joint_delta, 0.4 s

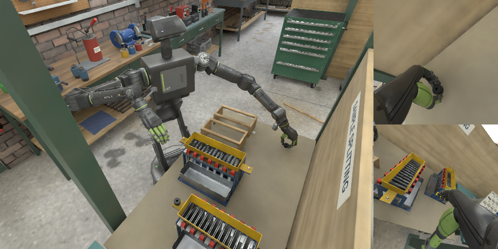R joints 107 73 -89 132 81 -71 41, 403 -228 339, 0 0 -100, 94 35 0, 96, tips 15 -22 117, 21 116 118, 4 117 119, -12 117 115, -28 114 95. L joints 47 52 -56 51 51 -39 34, 578 538 24, 0 0 -100, -89 -46 0, 21, tips 14 -27 124, 24 -63 125, 6 -63 125, -9 -40 58, -21 -40 53. Torso joints 456. Base. Camera 1117 -388 1024, -68 30 -67, 44 90 -5

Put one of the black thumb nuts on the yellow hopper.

Rt500500500i500500500m500500500l500500499 L551591500669507374541485t502487497i499507498m499506498r500499499l500499498 B500500500
